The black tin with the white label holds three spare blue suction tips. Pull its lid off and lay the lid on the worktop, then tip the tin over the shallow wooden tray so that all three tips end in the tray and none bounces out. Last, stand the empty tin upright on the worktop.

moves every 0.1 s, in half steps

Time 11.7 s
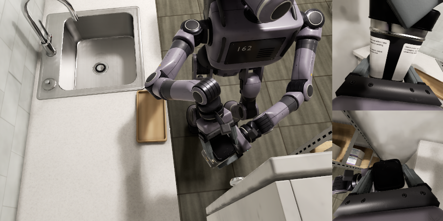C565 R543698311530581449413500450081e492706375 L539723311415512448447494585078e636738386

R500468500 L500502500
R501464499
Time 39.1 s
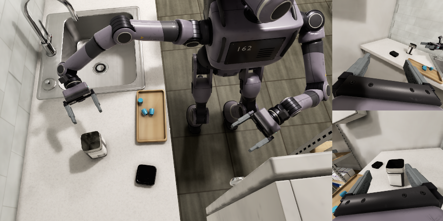C565 R424728353547517413412501452094e458686423 L567723328415511448448495585094e664753393

hold
hold
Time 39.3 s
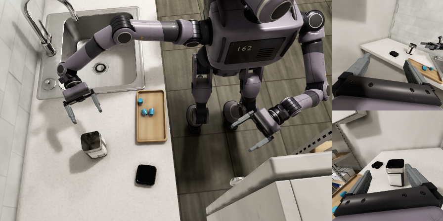C565 R424728353547517413412501452094e458686423 L567723328415511448448495585094e664753393

hold
hold
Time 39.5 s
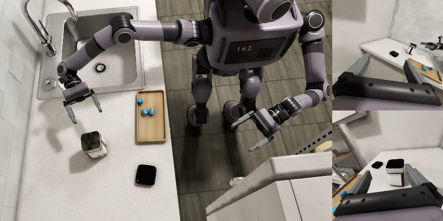C565 R424728353547517413412501452094e458686423 L567723328415511448448495585094e664753393

hold
hold
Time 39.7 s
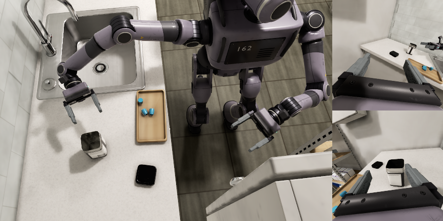C565 R424728353547517413412501452094e458686423 L567723328415511448448495585094e664753393

done
